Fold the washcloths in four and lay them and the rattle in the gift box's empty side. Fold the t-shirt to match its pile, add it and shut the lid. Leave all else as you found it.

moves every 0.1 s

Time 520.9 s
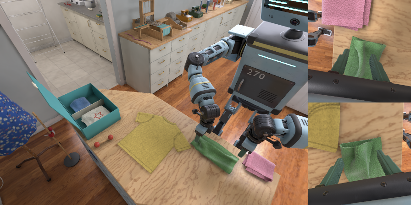C544 R567688375500600500570500571076e558611448 L610675346500600500430500429046e686615327

R504499497500500500493 L501499498
R508497493 L503497495
R512494489500500500493 L506495492
R515492486 L508494491
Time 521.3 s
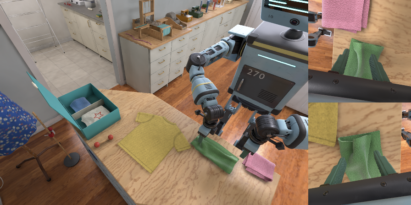C544 R571686371500600500570500571063e560610445 L612674343500600500430500429046e687614326

R517492485500500500493 L508494490
R517493485 L508494490
R517498485500500500493 L508494490
R516504484e515501483 L508494490
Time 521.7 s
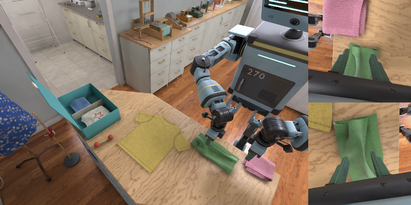C544 R579684364500600500570500571049e565610439 L615671339500600500430500429046e691612324

R516508484500500500493 L508494490
R514508485 L508493490
R510514489 L508494490
R505518493 L507494490
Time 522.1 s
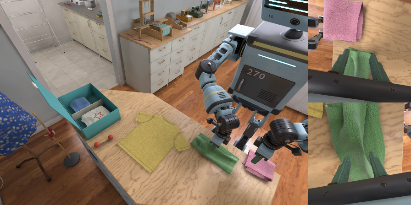C544 R584689358500600500570500571042e571613432 L619668334500600500430500429046e695611323

R501517496 L506495492
R499512498 L504496495
R500506500500500500497 L502498498
hold
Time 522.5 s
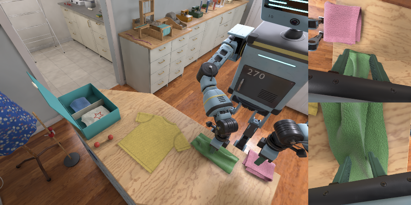C544 R584694358500600500570500571039e574617431 L620667332500600500430500429046e698610322

hold
R499500500
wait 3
R499501499
R498502498
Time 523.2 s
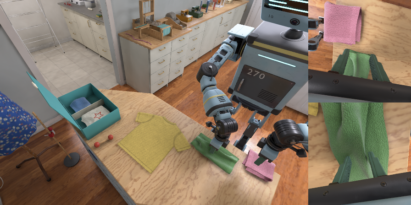C544 R583694358500600500570500571039e574617430 L620667332500600500430500429046e698610322

R497503496
R496503495
R496504496
R496504496
